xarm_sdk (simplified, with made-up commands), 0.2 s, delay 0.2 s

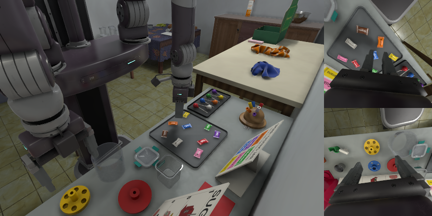R 309 -282 140, 0 0 -100, 0 100 0, 94. L 345 107 71, 1 0 -100, -50 87 0, 27. Base. Camera 608 -345 468, -49 64 -59, 80 60 0
right.set_servo_cartesian([308.7, -281.9, 139.7, 179.7, -0.1, 180.0])
right.set_gripper_position(850)
left.set_servo_cartesian([345.3, 107.2, 71.4, -179.8, 0.3, -150.2])
left.set_gripper_position(244)
base.move(0.0, 0.0, 0.0)

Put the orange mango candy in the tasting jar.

right.set_servo_cartesian([308.7, -281.7, 139.7, 180.0, -0.1, 180.0])
left.set_servo_cartesian([331.1, 100.8, 45.5, -179.8, 0.2, -144.6])
